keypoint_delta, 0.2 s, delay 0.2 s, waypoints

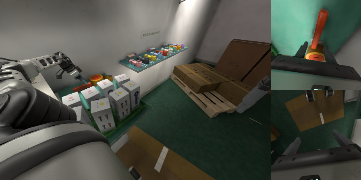R 312 179 104, 0 100 0, -74 0 67, 110. L -392 393 570, 26 94 22, -65 0 76, 54. Base. Head 42 40. Camera 463, 0 64 77, 100 0 0

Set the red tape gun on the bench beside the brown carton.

R500501500 L502546496500500500500500500 B499500500 E499500
